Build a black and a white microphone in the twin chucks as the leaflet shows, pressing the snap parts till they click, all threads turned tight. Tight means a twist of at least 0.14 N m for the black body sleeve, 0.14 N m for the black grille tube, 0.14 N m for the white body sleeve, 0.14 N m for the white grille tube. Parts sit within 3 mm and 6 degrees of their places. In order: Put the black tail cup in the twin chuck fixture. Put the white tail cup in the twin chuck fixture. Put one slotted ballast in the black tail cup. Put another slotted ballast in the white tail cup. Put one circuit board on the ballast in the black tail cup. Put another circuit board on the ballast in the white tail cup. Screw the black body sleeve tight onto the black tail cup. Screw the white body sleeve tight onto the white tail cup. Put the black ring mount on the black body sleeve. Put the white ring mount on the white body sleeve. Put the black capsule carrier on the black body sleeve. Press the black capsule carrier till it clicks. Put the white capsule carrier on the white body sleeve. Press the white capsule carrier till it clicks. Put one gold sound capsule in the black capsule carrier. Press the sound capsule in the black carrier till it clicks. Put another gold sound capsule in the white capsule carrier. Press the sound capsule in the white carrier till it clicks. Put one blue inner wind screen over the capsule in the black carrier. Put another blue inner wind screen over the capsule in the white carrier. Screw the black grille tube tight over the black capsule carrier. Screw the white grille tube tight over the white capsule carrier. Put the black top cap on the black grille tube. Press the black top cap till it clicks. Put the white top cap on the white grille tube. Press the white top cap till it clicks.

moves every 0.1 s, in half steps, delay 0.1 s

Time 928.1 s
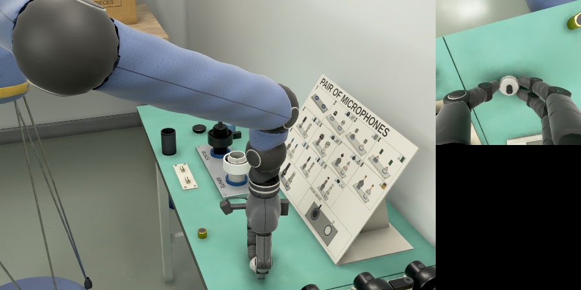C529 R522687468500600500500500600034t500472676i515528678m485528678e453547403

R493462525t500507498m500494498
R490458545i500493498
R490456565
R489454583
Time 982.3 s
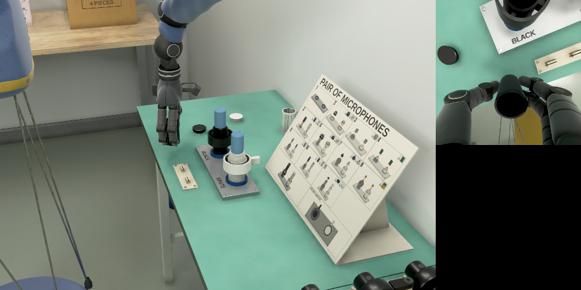C529 R469673593500600500497500400034t500472676i515529678m485528678e515528513

R552408483500438500500e484416440
R556410482500438500500e481420436
R562414483500436500500e478426439
R570428486498436502500
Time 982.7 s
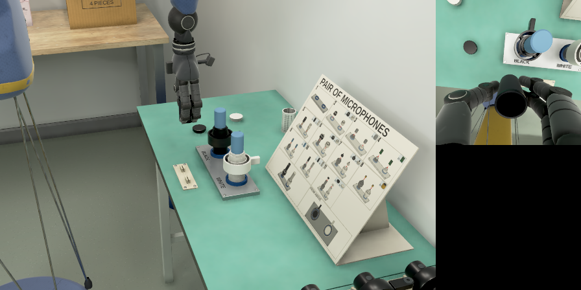C529 R481654589500600501544500410034t500472676i515529678m485528678e510510500

R571444488498438502500
R568468496500436500500
R559490500500436498500e495484485
R540506503500436498500e499494504
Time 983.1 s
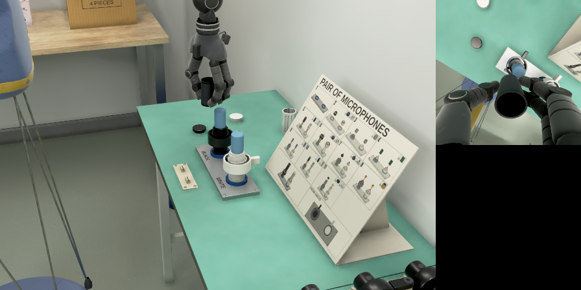C529 R496644587499600500581501441034t500472676i515529678m485528678e508503494

R522512504500440498500e501498504
R506508503500464500500
hold
R496498499
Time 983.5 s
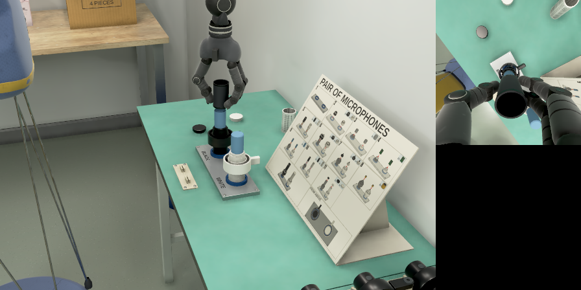C529 R501646587499600500596501472034t500472676i515529678m485528678e508502495

R496498499500500498500
hold
R498498502
hold
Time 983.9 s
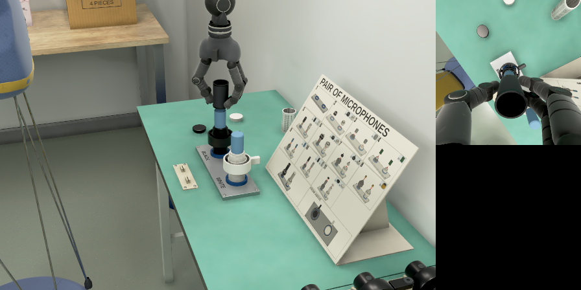C529 R501646587500600500596500472034t500472676i515529678m485528678e508502495

R496506501498500498500
R494512501496500497500
R496516501
R498518502
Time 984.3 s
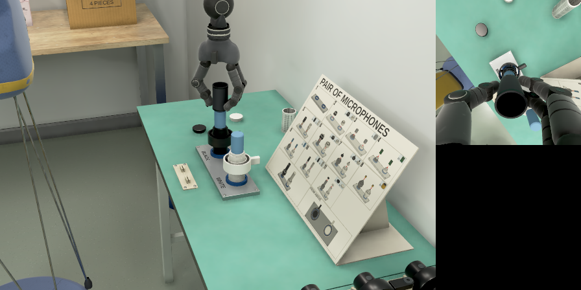C529 R501649587501600499596499472034t500472676i515529678m485528678e509504498

R496528501
R496534501
R498536502e508552491
R498532502e508562479
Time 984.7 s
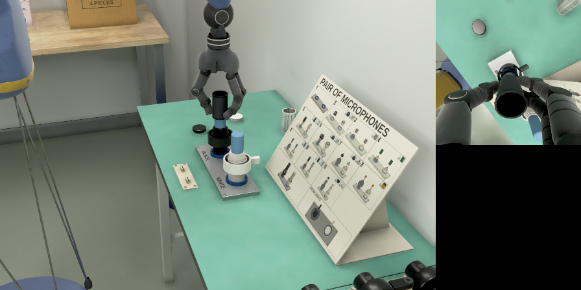C529 R501656587501600499596499472034t500472676i515529678m485528678e510511498

R496524499e507550485
R500510500
hold
hold
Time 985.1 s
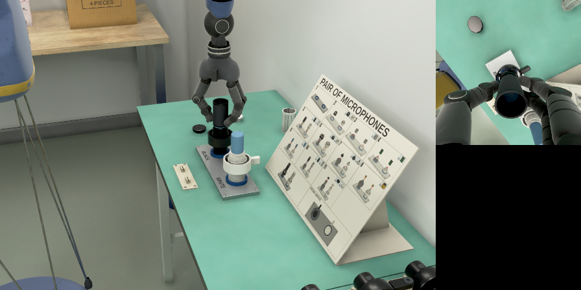C529 R501660587501600499596499472034t500472676i515529678m485528678e511517497

Ri500494499m500494499
R496498501
hold
hold
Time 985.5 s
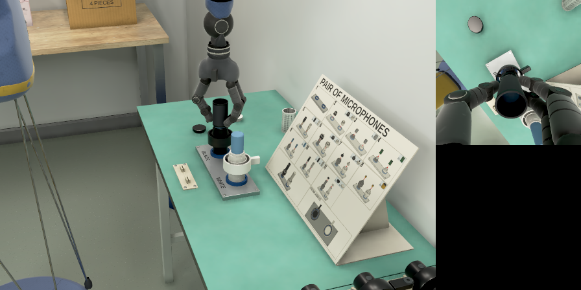C529 R501661587501600499596499472034t500472676i515529678m485528678e511517497

R498502502t500505499i500495498m500495499
R498506502498500500500t500504499i500496498m500496499
R496506501t500503500i500497499m500497499
R496504501i500498500
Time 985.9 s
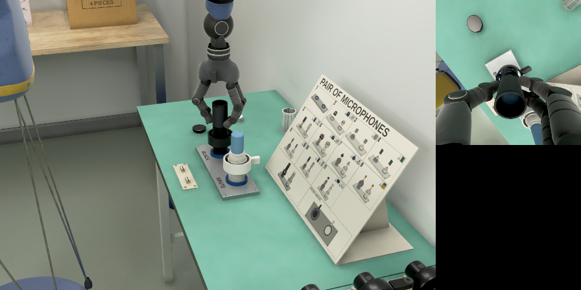C529 R501662587501600498596498472034t500472676i515529677m485528678e511518498

R498502502t500502500i500498500m500497500
R498500502i500498500m500497500
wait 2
R498502502t500501500i500499500m500499500
Rt500499500i500499500m500499500
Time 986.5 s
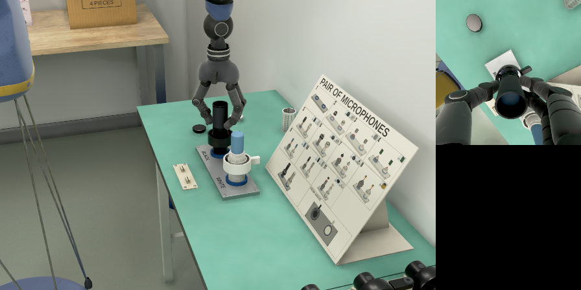C529 R501662587501600498596498472035t500472677i515530678m485529679e512518498

Rt500498500i500501500m500501500
Rt500497500i500503500m500503500
Rt500497500i500504500m500504500
hold
Rt500497500i500501500
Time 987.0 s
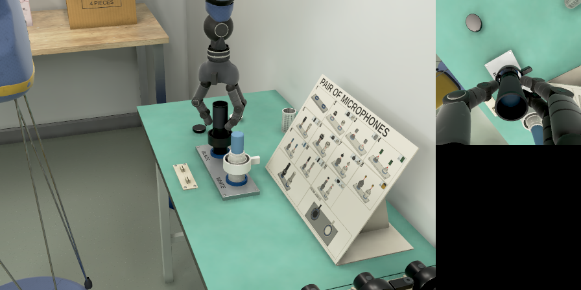C529 R501663587501600498596498472044t500467677i515533678m485533679e512519498

Rt500498500i500499500m500500499
R498498500
R498502500502502500500
R500508498504504501500
R500508498
R500504500502502500500
